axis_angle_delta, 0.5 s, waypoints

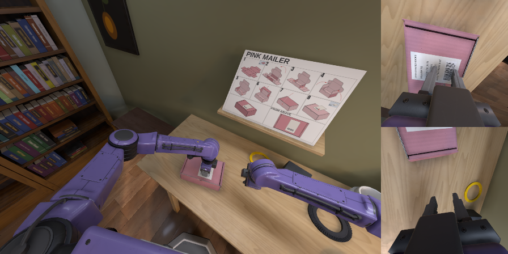R 449 -187 154, 35 -4 -93, 93 -9 36, 40. L 471 9 89, 0 0 -100, -100 10 0, 38. Base. Camera 129 17 767, 68 16 -71, 22 -98 0

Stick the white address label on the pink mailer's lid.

right position: 0.2 -0.4 0.1; rotation: 0.22 0.97 -0.10 0.8
left position: 0.4 7.2 9.3; rotation: -0.29 0.95 -0.13 0.2
base: 0.0 0.0 0.0
